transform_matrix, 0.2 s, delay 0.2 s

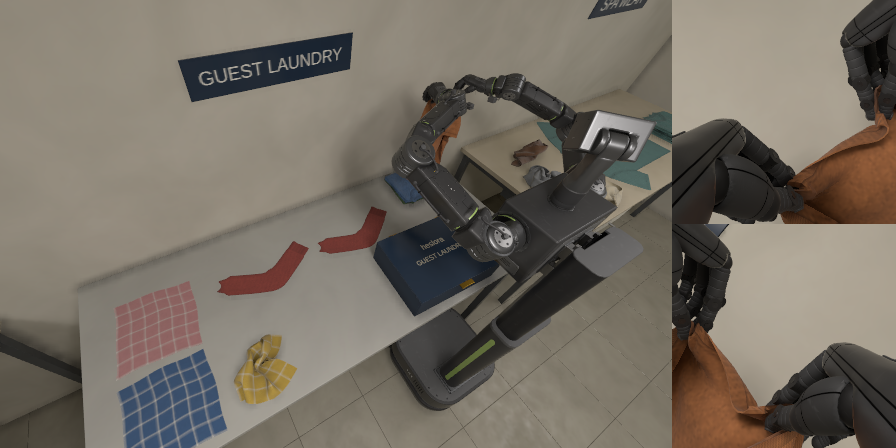R 636 -164 539, 53 27 -81, 76 27 59, 0, tips 13 37 105, 19 45 106, 3 43 107, -11 38 103, -23 40 92. L 636 -49 541, 54 -25 -81, -77 25 -59, 0, tips 12 -35 105, 18 -45 106, 4 -43 106, -10 -38 103, -24 -40 91. Base. Camera -132 836 1116, 54 -34 -77, -49 -87 5
right matrix: -0.376 0.762 0.527 0.636 0.925 0.271 0.268 -0.164 0.061 0.588 -0.806 0.539; gripper: 0.000; thumb: 0.013 0.037 0.105; index: 0.019 0.045 0.106; middle: 0.003 0.043 0.107; ring: -0.011 0.038 0.103; little: -0.023 0.040 0.092
left matrix: -0.353 -0.766 0.536 0.636 -0.934 0.255 -0.251 -0.049 0.055 -0.590 -0.806 0.541; gripper: 0.000; thumb: 0.012 -0.035 0.105; index: 0.018 -0.045 0.106; middle: 0.004 -0.043 0.106; ring: -0.010 -0.038 0.103; little: -0.024 -0.040 0.091
base: 0.000 0.000 0.000

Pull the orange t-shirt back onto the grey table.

right matrix: -0.376 0.761 0.528 0.634 0.925 0.272 0.266 -0.163 0.059 0.589 -0.806 0.540; thumb: 0.021 0.084 0.071; index: 0.014 0.015 0.089; middle: 0.005 0.027 0.097
left matrix: -0.353 -0.766 0.538 0.634 -0.934 0.254 -0.252 -0.047 0.056 -0.591 -0.805 0.543; thumb: 0.020 -0.080 0.072; index: 0.015 -0.018 0.091; middle: 0.004 -0.029 0.097; ring: -0.010 -0.039 0.102; little: -0.023 -0.040 0.091
base: -0.025 0.031 0.001
